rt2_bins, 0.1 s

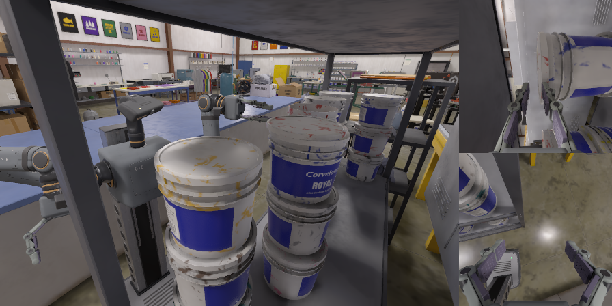R 385 -332 1134, 43 -16 -89, -11 -99 12, 106. L 547 215 1420, 98 18 -3, -3 0 -100, 23. Camera 922 -334 1557, -64 66 -39, 72 70 1

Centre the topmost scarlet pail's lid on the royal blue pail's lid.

0 128 128 128 128 128 128 0 129 128 128 128 128 128 199
